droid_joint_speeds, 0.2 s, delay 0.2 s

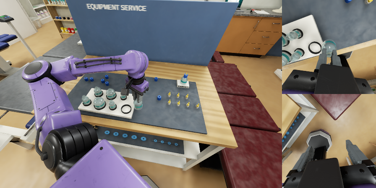R joints 136 73 66 120 -23 -127 96, 401 -301 212, 0 0 -100, -8 -100 0, 94. L joints 141 82 52 131 -40 -115 87, 375 302 135, 1 -1 -100, 3 -100 1, 16. Torso joints 696. Base. Head 41 48. Camera 110 52 570, 51 44 -74, 65 -76 0

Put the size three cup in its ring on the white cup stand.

[0.00, 0.00, 0.00, 0.00, 0.00, 0.00, 0.00, 0.00, -0.03, 0.38, 0.06, 0.08, 0.05, -0.34, 0.05, 0.90, 0.000, 0.000, 0.000, 0.00, 0.00, 0.00]
